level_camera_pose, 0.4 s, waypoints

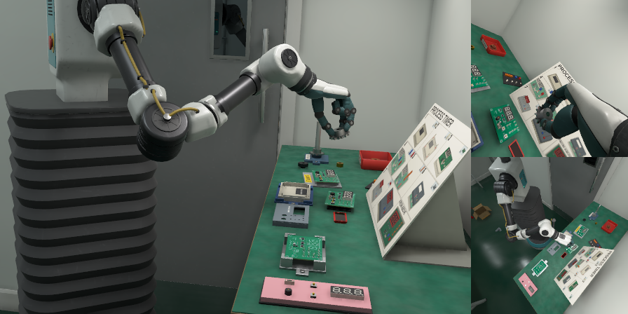R 255 253 1311, 34 94 2, 87 -32 37, 19, tips 15 28 124, 24 62 125, 6 63 125, -10 43 56, -22 42 51. Base. Camera 464, 1 25 97, 100 -4 0
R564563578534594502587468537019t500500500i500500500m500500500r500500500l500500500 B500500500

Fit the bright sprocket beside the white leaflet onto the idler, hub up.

R563554587533594503589468532005t502522493i498489496m499491496r500499500l501499500
